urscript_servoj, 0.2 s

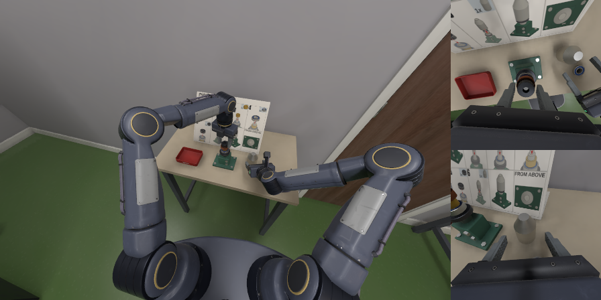R joints 21 52 37 125 25 -52 118, 532 -88 65, 81 19 -56, 23 -97 0, 80. L joints -3 50 29 67 -41 80 -167, 566 76 157, 0 0 -100, -41 -91 0, 43. Torso joints 479. Base. Head 7 48. Camera 52 9 691, 66 8 -75, 12 -99 0
servoj([0.3744, 0.9055, 0.6522, 2.1828, 0.4396, -0.9103, 2.0599]) # right
rq_move(69) # right
servoj([-0.0602, 0.8783, 0.5074, 1.1728, -0.7145, 1.3922, -2.9147]) # left
rq_move(155) # left
set_torso([0.479])
set_base([0.000, 0.000, 0.0000])
set_head([0.1216, 0.8420])

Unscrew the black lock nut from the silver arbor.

servoj([-0.0602, 0.8784, 0.5074, 1.1729, -0.7144, 1.3919, -2.9134]) # left
rq_move(201) # left
set_base([0.000, 0.000, 0.0005])
